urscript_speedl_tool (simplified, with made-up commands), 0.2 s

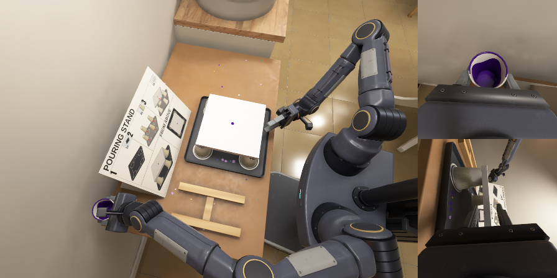R 265 738 395, -86 0 -51, 1 -100 0, 42. L -337 722 62, -80 59 12, 14 -2 99, 62. Base. Camera 838, 2 91 41, 100 -2 0

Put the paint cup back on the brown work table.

right: speedl(in_tool([-0.004, 0.101, -0.059, 0.00, 0.00, 0.00]), a=5)
right: rq_move(158)
left: speedl(in_tool([0.150, 0.016, -0.170, -0.07, -0.15, -0.23]), a=5)
left: rq_move(120)
set_base([0.000, 0.000, 0.00])
